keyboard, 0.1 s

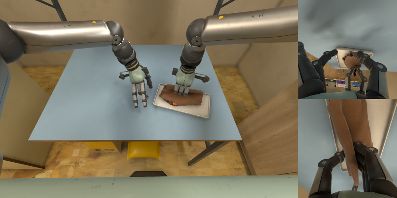R 161 526 424, 3 100 8, -29 8 -95, 0, tips 0 -8 143, 23 9 146, 0 10 147, -23 6 145. L -3 523 413, 42 89 -18, 29 6 96, 50, tips 0 34 145, 23 -103 129, 0 -33 147, -23 -102 129. Base. Camera 575, 0 82 57, 100 0 0

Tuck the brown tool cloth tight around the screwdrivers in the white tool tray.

R> f2
